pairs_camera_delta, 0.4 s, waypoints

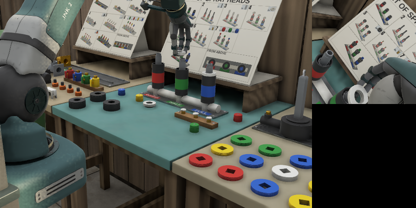R 77 -177 1240, -2 95 31, 52 -25 82, 36, tips 15 20 125, 24 70 126, 6 70 125. Base. Camera 413, 1 -95 -32

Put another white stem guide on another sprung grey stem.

position x=+12 y=+1 z=+19 rotation rx=+0.4 ry=+0.2 rz=-0.3 grip=-15 thumb thumb_x=+0 thumb_y=+12 thumb_z=-2 index index_x=-1 index_y=-6 index_z=-1 middle middle_x=+0 middle_y=-5 middle_z=-1 | base forward=+0 left=+0 turn_left=+0.0
